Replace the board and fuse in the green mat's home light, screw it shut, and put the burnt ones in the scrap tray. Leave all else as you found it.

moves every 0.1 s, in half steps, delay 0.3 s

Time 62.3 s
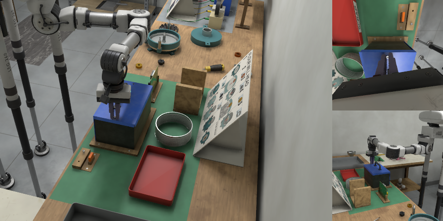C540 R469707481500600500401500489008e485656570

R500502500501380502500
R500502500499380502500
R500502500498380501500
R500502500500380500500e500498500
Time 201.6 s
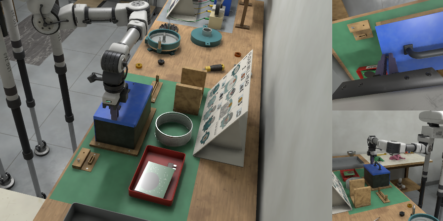C540 R469708481500600501519499598008e485648570

R500500500500614500500
R500500500500614500500
R500500500500606500500
R500500500500568500500
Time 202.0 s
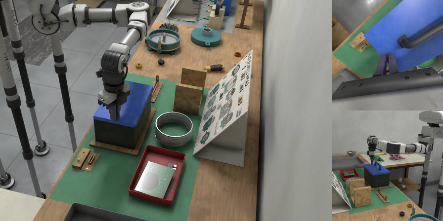C540 R469708481500600501567500574008e485650570

hold
hold
hold
R500500500500500500510
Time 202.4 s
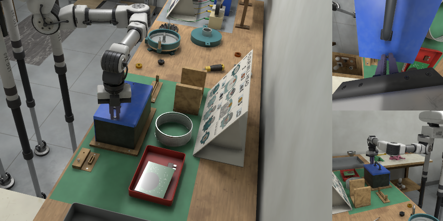C540 R469708481500600501599500513008e485651570

R500500500500500500509
hold
hold
hold
hold
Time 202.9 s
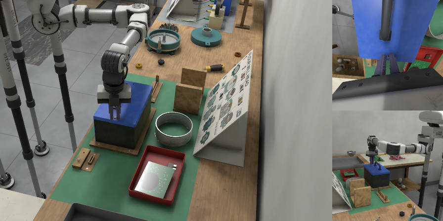C540 R469708481500600501599500511017e485651570

R500486500
R498464499
R492454494500492500500
R486460487500478500500
R478476481500456500500
